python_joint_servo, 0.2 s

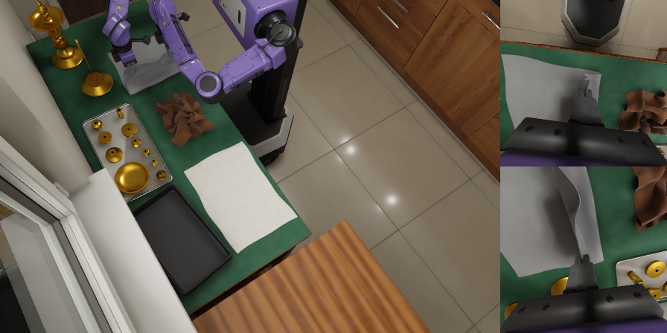R joints 114 16 54 85 100 74 -147, 538 -49 80, 0 7 -100, 1 100 7, 2. L joints 73 8 100 104 -56 -133 141, 367 -58 79, 1 7 -100, 0 100 7, 2. Torso joints 692. Base. Camera 680 968 1335, -25 -33 -91, -87 49 7
right.servo_j([1.994, 0.283, 0.948, 1.476, 1.749, 1.297, -2.559])
right.gripper.move(0.002)
left.servo_j([1.282, 0.144, 1.752, 1.807, -0.969, -2.321, 2.470])
left.gripper.move(0.002)
torso.move(0.692)
base.move(0.000, 0.000, 0.000)

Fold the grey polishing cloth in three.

right.servo_j([1.998, 0.200, 0.971, 1.411, 1.762, 1.345, -2.553])
right.gripper.move(0.000)
left.servo_j([1.305, 0.249, 1.773, 1.907, -0.922, -2.321, 2.468])
left.gripper.move(0.005)
torso.move(0.691)
